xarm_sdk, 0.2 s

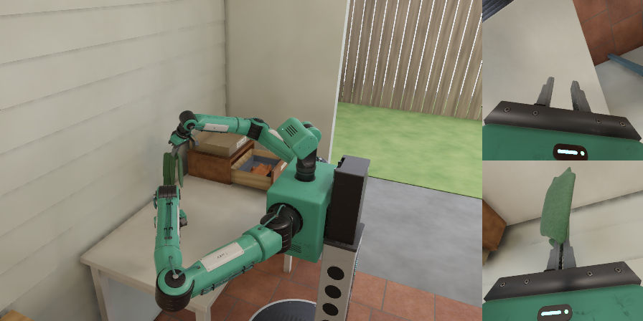R 742 -114 291, 45 -1 -89, 7 100 2, 4. L 458 326 162, 1 0 -100, 59 81 0, 32. Base. Camera -262 1246 1067, 38 -81 -44, -90 -43 1
right.set_servo_cartesian([741.6, -113.5, 291.4, 178.4, 27.0, 175.5])
right.set_gripper_position(29)
left.set_servo_cartesian([457.9, 326.0, 161.9, 179.9, 0.4, 144.2])
left.set_gripper_position(245)
base.move(0.0, 0.0, 0.0)

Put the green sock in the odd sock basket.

right.set_servo_cartesian([737.0, -155.6, 327.5, 178.5, 25.6, 171.6])
right.set_gripper_position(0)
left.set_servo_cartesian([458.1, 326.1, 161.7, 179.9, 0.3, 144.2])
base.move(0.1, -0.1, 0.0)
